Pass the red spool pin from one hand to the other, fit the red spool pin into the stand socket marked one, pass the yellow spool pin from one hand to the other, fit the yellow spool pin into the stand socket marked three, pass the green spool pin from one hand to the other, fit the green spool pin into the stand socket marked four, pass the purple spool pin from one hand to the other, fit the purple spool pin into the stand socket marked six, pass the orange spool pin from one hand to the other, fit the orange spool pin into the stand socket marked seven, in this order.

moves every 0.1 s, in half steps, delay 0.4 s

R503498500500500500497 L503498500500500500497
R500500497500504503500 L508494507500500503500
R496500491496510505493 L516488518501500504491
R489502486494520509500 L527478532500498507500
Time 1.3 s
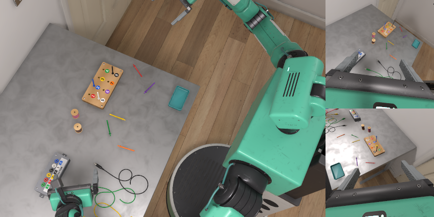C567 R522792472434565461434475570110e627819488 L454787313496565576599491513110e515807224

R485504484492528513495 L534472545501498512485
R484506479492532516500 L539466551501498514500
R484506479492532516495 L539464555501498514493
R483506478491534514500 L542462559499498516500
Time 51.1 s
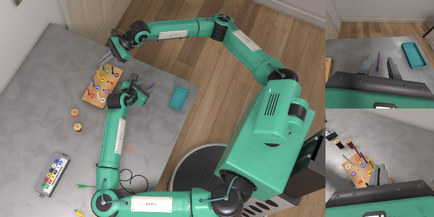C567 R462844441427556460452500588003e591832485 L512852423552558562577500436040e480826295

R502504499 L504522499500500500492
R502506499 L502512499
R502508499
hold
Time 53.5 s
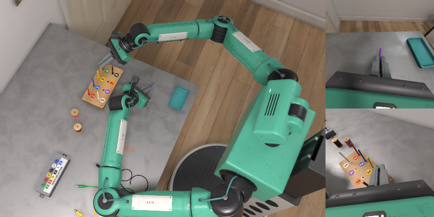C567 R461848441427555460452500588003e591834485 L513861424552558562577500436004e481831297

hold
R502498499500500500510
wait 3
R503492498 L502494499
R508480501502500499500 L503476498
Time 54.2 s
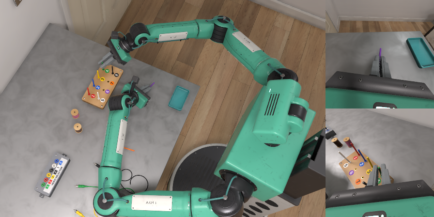C567 R461848441427555460452500588014e591834485 L513861424552558562577500436004e481831297

R514462505500500497500 L500456497500498500500
R524432509491502492500 L488436494504490495500
R532414513482504486503 L476428491507480490500
R534412515476506481500 L465440487509472486500
R532426509473508478500 L461458485510468483500
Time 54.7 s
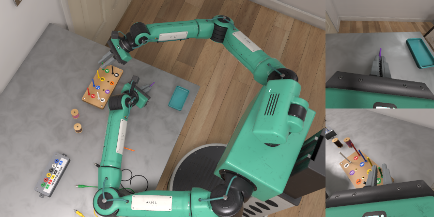C567 R461847441427555460452500588013e591833485 L513861424552558562577500436004e481830297

R529436508469510476500 L456468485511468482500
R528440507469510476503 L456468485512468483500
R525446503469508476500 L459470486511468484500
R522450496469508476500 L459470486510468483500
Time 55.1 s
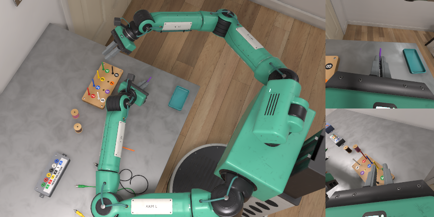C567 R468831444431557456455514588016e593826488 L509847423547553571584497446004e480826291

R518462487469508476500 L459472486510468483500
R513468480469508476503 L458472484510466483500
R508476471470508477500 L458472484511466484500
R503484465471508475500 L457470483511466484500e500468467
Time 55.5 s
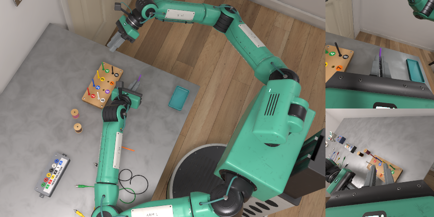C567 R473819446438558448466540585019e593820490 L499840420535542584594489466004e480826281

R500496457471508475500 L457472483510468483500
R495502451470508477504 L457470483510468483500
R493508448470510477500 L460472483510468483500
R492510443469510476500 L460470483511468484500
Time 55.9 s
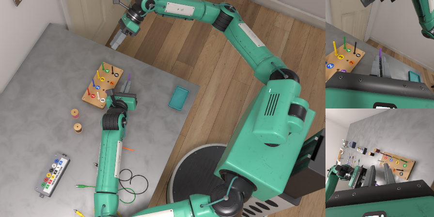C567 R476812442444556439480563575022e591818489 L490835417518532593597479488004e481823273

R489514438469508476500 L457470483511466484500
R485516436472506479500 L456470481511468484500
R481520442482506486500 L461476485509472486500
R482518456 L473482488507480490500
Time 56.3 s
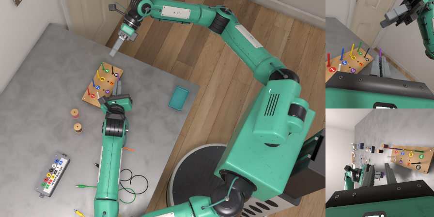C567 R475812433450551430498580560026e587820486 L481829413500524597594467508004e482820267

R489510476 L487488492504488495500
hold
R503498500
hold
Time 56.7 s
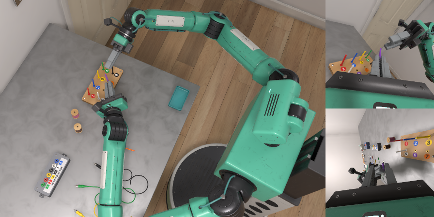C567 R471816420454545424513589544026e582824482 L471823410481519596586456525004e485832266

hold
hold
L504500502
hold
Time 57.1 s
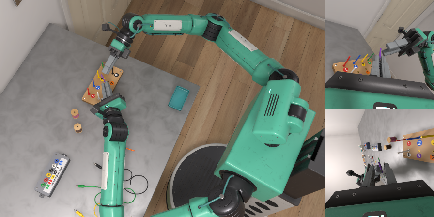C567 R469818417453545424514589544026e580824481 L469822409476518596584453529004e486835266

hold
L503498500
hold
R502498499500500500491
R498502491
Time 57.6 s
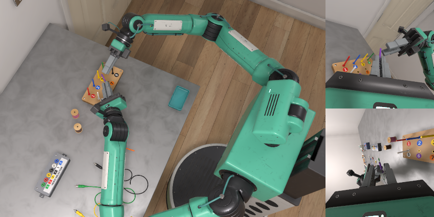C567 R470818417453545424514589544026e580825481 L470822409477518596584453529004e486835266

R493510480500498500497
R488516474
R487516472
R492510479
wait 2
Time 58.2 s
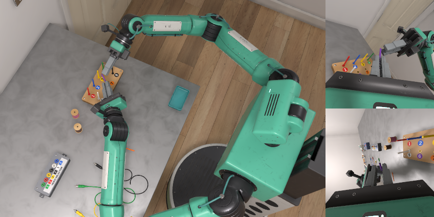C567 R469819415454545423514589544014e579825480 L470822409477518596584453529004e486835267

R503498500500500500497
hold
hold
R503498498500500500488
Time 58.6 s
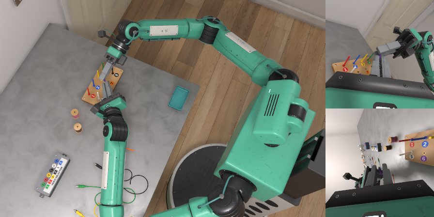C567 R466821411454545423514589544014e577826478 L470822409477518596584453529004e486835267

hold
hold
hold
hold
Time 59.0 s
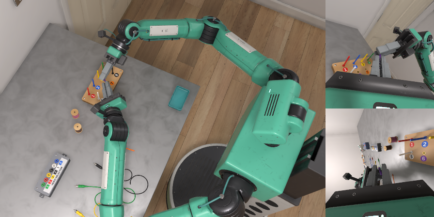C567 R466821411454545423514589544011e577826478 L470822409477518596584453529004e486835266

hold
L503498500500500500518
hold
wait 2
R502496503 L502494499
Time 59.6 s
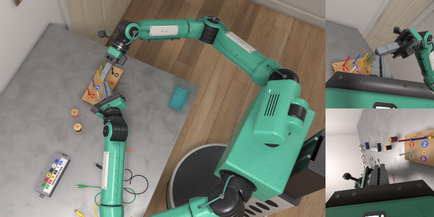C567 R466821411454545423514589544003e577826478 L470822409477518596584453529004e486835266

R509492516504500502500 L503478490e496480491
R515488524508500504500 L503462478500498500500
R513492520518500511500 L510456457494492499503
R504502512529500515500 L517466442487484500506
R498506504533502517500 L523492440482476499500
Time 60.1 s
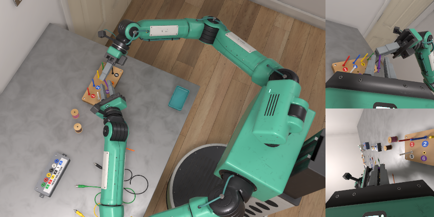C567 R466821411454545423514589544003e577826478 L470822409477518596583453529022e486835266

R496508501536502518500 L525520446479470498503
R495508504536502518500 L525536451479468498500e503506500
R495508504534502519500 L527538452479468498503e498502501
R497506502534502519500 L528538451479468498500
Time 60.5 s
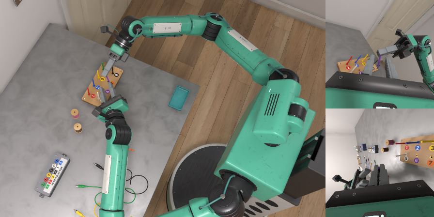C567 R468820415451551429508583555003e579823480 L471815401471522593581454536028e486830261

R497506502534502519500 L528536451477468500503
R497506502534502519500 L527536449477468500500
R497506502534502519500 L528538451476468498503
R497506502534502519500 L530538450476468498500
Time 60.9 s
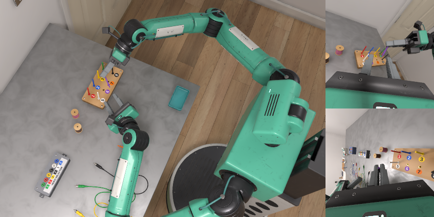C567 R466823416443560444499567574003e580817482 L476821390453535581571460559034e487830259

R495504504533502517500 L530536450479468498503
R495504504533502517500 L531536449478468497500e486494538
R497504502534502519500 L531536449476468498503e481472542
R497508502534502519500 L532536446476468498500e480458543
